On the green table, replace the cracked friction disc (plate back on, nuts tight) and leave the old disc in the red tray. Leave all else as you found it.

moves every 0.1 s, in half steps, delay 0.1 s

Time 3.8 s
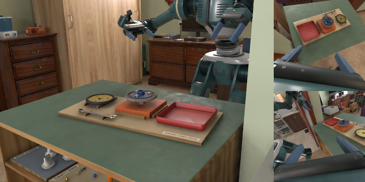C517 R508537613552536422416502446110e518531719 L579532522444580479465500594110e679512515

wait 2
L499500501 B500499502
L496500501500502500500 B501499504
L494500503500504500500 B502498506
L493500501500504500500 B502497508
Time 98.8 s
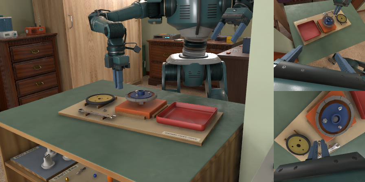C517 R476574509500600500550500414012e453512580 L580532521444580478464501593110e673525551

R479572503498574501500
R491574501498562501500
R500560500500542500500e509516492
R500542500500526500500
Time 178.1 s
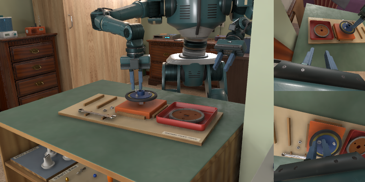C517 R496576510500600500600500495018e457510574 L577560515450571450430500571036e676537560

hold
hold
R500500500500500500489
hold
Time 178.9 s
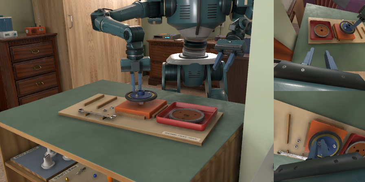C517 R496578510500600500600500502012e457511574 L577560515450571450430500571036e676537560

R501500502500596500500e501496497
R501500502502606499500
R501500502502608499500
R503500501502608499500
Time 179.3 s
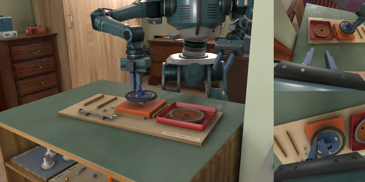C517 R496578510500600500582500443012e457511574 L577560515450571450430500571036e676537560

R503500501502608499500
R503500501502608499500
R502500499502608499500
R502502499500608500500
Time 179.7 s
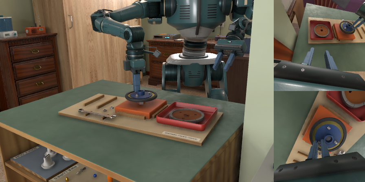C517 R495578510500600500515500401012e457512574 L577560515450571450430500571036e676537560

R502502499500606500500
R502502499500608500500
R502502499500608500500
R502502499499608498500
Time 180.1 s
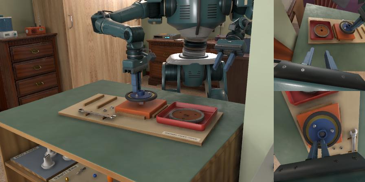C517 R496578511500600500439500421012e457514574 L577560515450571450430500571036e676537560

R502502499499608498500
R502502499500608500500e500500500
R502502499502606499500
R502502499502606499500
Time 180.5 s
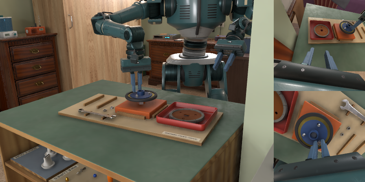C517 R496578511500600500401500489012e457515575 L577560515450571450430500571036e676537560

R500502500500608500500
R500502500500608500500
R500502500500608500500
R500502500500608500500
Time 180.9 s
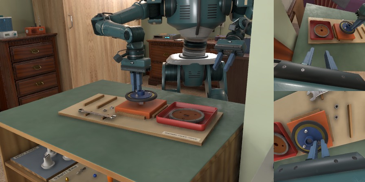C517 R496578511500600500423500564012e457516575 L577560515450571450430500571036e676537560

R500502500502608499500
R500502500502608499500
R500502500502608499500
R500502500502608499500
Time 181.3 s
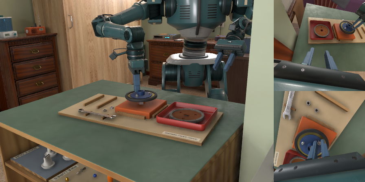C517 R496578510500600500493500600012e458518575 L577560515450571450430500571036e676537560

R498502501502584499500e500500500
R498502501500540500500
hold
hold
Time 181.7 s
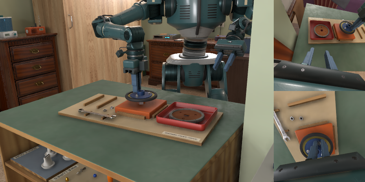C517 R496578510500600500548500588012e458519575 L577560515450571450430500571036e676537560

R498502501500500500510
R500502500500500500506
hold
hold
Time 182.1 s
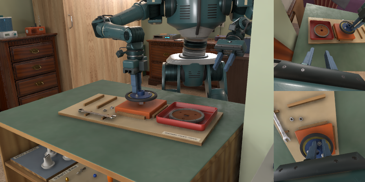C517 R496578511500600500549500587021e458519576 L577560515450571450430500571036e676537560

R500496500500498500500
R500486500500486500500
R500476500500468500500
R500482500500434500500
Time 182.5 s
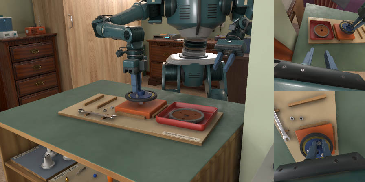C517 R496577510500600500545500589018e458518575 L577560515450571450430500571036e676537560

R502492499500406500500
R500500500500392500500
R500500500498388501500
R500500500498390501500
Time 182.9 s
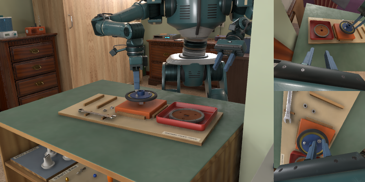C517 R496575511500600500484500599018e457516575 L577560515450571450430500571036e676537560

R502500499500390500500
R500500500500388500500
R500500500500388500500
R500500500498390501500
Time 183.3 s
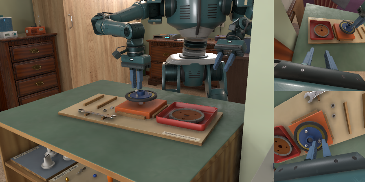C517 R496575510500600500416500555018e457515575 L577560515450571450430500571036e676537560

R500500500497390499500e497488499
R499500498500388500500
R500500500500388500500
R500500500500390500500
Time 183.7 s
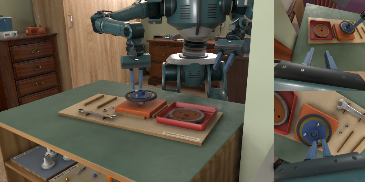C517 R496575510500600500403500475018e457513575 L577560515450571450430500571036e676537560

R500498500500390500500
R500500500500388500500
R500500500498388501500
R500500500497390499500
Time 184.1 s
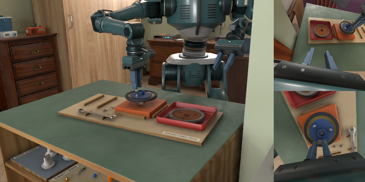C517 R496575510500600500453500412018e457512574 L577560515450571450430500571036e676537560

R500500500500390500500
R500500500500388500500
R500500500500388500500
R500500500500390500500e499488498
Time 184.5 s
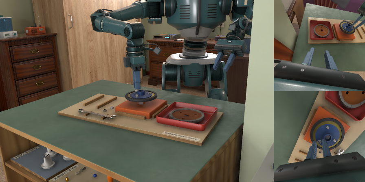C517 R496575510500600500533500406018e457512574 L577560515450571450430500571036e676537560

R500500500500390500500
R500500500498390501500
R500502500498394501500
R500512500500420500500
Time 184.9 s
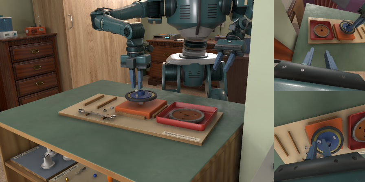C517 R496575511500600500592500460018e457510574 L577560515450571450430500571036e676537560

R500522500500452500500
R500520500500476500500
hold
hold
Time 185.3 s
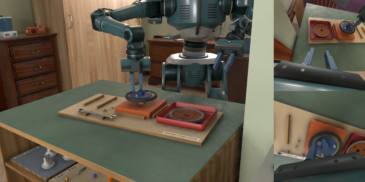C517 R496578511500600500600500501018e457511574 L577560515450571450430500571036e676537560

R500500500500502500489
hold
R500500500500500500500
hold
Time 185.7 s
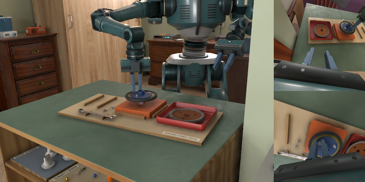C517 R496578510500600500600500501013e457511574 L577560515450571450430500571036e676537560

R502500499500506500500
R502500499500544500500
R502500499500586500500
R502500499500604500500
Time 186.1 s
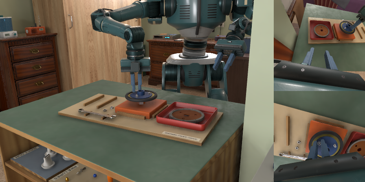C517 R496578510500600500599500488012e457511574 L577560515450571450430500571036e676537560

R502500499502608499500
R502500499501608497500
R502500499499608498500
R502500499500608500500e500500500
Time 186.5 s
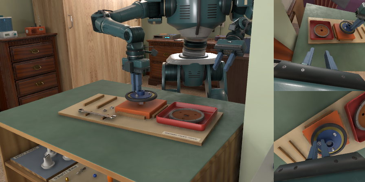C517 R496578510500600500561500421012e457513574 L577560515450571450430500571036e676537560

R502500499500608500500
R502500499500608500500
R502500499500608500500
R502500499500608500500
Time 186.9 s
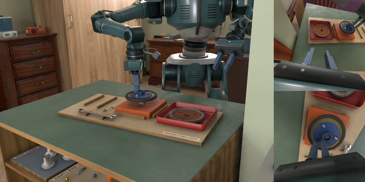C517 R496578511500600500485500401012e457513574 L577560515450571450430500571036e676537560

R502500499499608498500
R502500499499608498500
R502500499500608500500
R502500499502608499500
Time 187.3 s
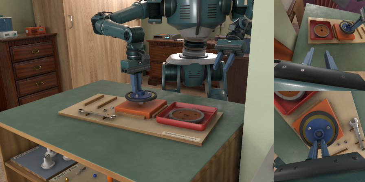C517 R496578511500600500418500442012e457515575 L577560515450571450430500571036e676537560

R502500499502608499500e500500500
R502500499500608500500
R502500499500608500500
R500500500500608500500
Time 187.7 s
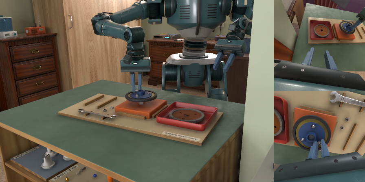C517 R496578511500600500402500519012e457516575 L577560515450571450430500571036e676537560

R500500500500606500500
R500500500500608500500
R500500500502608499500
R500500500502608499500
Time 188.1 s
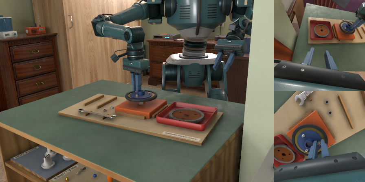C517 R496578510500600500445500584012e458517575 L577560515450571450430500571036e676537560

R500500500500608500500
R500500500500608500500
R500500500500600500500
R500500500500564500500
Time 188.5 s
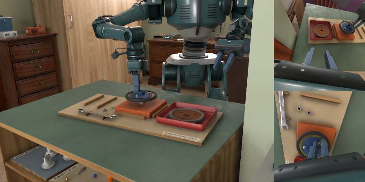C517 R496578510500600500522500597012e458520575 L577560515450571450430500571036e676537560

hold
hold
hold
R500500500500500500510
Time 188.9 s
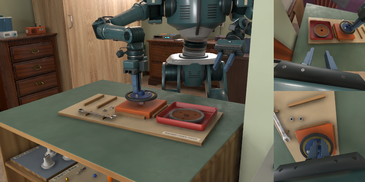C517 R496578510500600500549500587012e458520576 L577560515450571450430500571036e676537560

R500500500500500500506
hold
hold
R500492500500492500500
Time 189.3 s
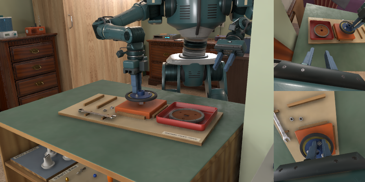C517 R496578510500600500549500587018e458520576 L577560515450571450430500571036e676537560

R500478500500478500500
R500476500500452500500
R500488500500420500500e496482498
R500498500500398500500
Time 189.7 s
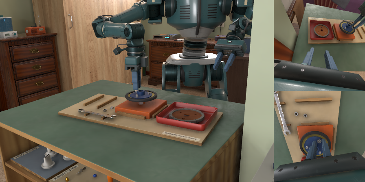C517 R496575510500600500524500597018e458519575 L577560515450571450430500571036e676537560

R500500500500390500500
R500500500500388500500
R500500500500388500500
R500500500498390501500
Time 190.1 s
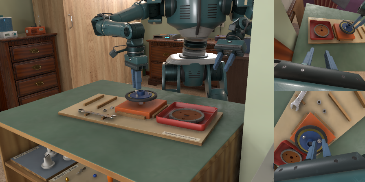C517 R496575510500600500446500584018e457516575 L577560515450571450430500571036e676537560

R500500500497390499500
R500500500500390500500
R500500500500388500500
R502500499500388500500
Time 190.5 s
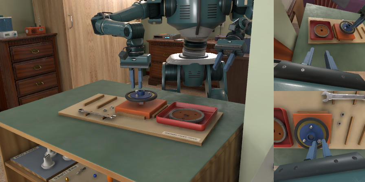C517 R496575510500600500401500517018e457515575 L577560515450571450430500571036e676537560

R500500500498390501500
R500500500498388501500
R500500500500388500500
R500500500500390500500e497486499
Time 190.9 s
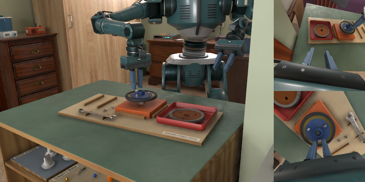C517 R496575510500600500421500438018e457514575 L577560515450571450430500571036e676537560

R500500500500390500500
R500498500500388500500
R500500500500388500500
R500500500500390500500
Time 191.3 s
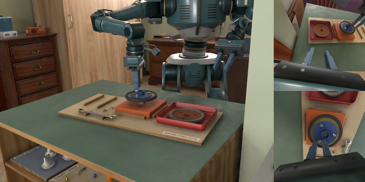C517 R496575510500600500492500400018e457512574 L577560515450571450430500571036e676537560

R500500500500390500500
R499500498499388498500
R500500500499388498500
R500500500498390501500
